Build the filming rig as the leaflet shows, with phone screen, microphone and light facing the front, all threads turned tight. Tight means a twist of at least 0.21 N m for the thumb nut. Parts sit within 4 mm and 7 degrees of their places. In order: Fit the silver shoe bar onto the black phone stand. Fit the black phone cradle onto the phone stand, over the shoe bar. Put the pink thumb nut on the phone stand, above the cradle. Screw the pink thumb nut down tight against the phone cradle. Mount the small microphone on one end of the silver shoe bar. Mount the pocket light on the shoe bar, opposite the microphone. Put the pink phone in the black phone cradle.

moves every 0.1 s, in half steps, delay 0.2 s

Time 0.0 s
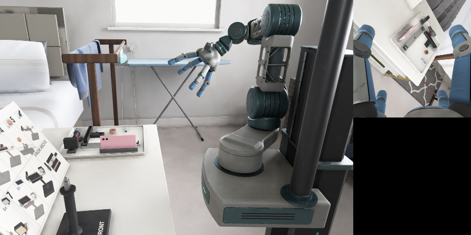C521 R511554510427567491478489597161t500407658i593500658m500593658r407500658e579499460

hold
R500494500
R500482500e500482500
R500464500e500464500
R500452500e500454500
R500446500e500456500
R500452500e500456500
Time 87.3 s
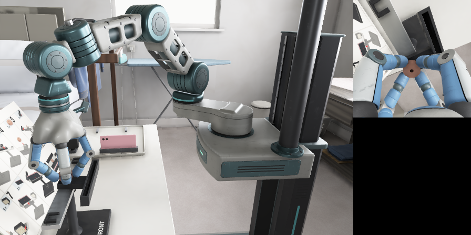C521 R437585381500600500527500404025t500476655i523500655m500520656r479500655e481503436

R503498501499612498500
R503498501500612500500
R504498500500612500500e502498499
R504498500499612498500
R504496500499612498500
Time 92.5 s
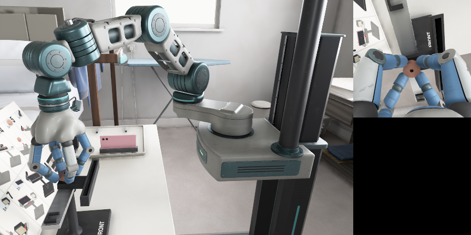C521 R437584381501600500579499439027t500476655i524500655m500521656r477500655e480503436

R500500500498386501500
R500500500498386501500
R500500500501388502500t500502499
R500500500501412502500
R499500498500454500500
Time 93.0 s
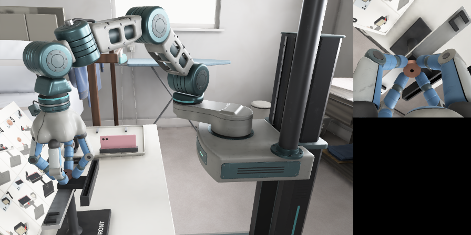C521 R438584381501600500597499526027t500476655i524500655m500522656r477500655e481503436

Rt500503499
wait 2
Rt500498501i499500500m500497499r500500501
Rt500501500i494500498m500492497r505500498
R500500500500502500500t500505499i489500496m500488495r510500496
R500500500500506500500t500506498
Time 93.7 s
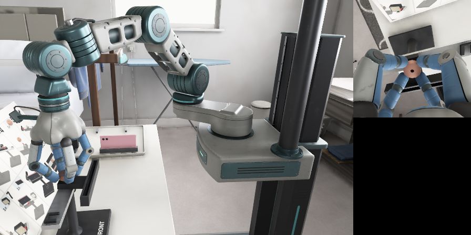C521 R437584381501600500579499562028t500476655i524500656m500522656r477500655e481503436

R499500498500516500500t500505498
R499500498500532500500t500503498i493500497m500491496r507500497e502504503
R499500498500564500500t500502499i495500498m500493497r505500498
R499500498500594500500t500503499i493500497m500491496r507500497
R499500498500610500500t500504498i491500496m500490495r508500496
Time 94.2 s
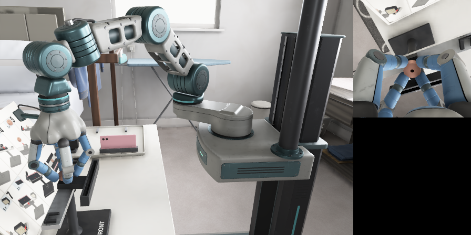C521 R438584381501600500588499547026t500477655i523500655m500521656r478500655e481503436

R500500500500614500500t500505498m500489495r509500496e502500503
R500500500500614500500
R500500500500612500500
R500500500500612500500
R502500499500614500500e499504498
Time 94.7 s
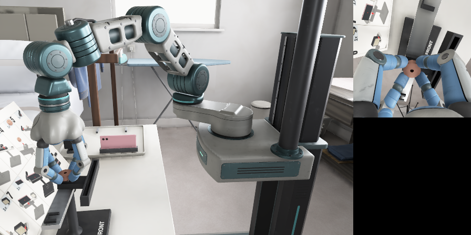C521 R437584381500600500583500445026t500477655i523500655m500521656r478500655e481503436

R502500499502614499500
R503500501500612500500
R503500501499612498500
R503500501499612498500
R503500501500612500500
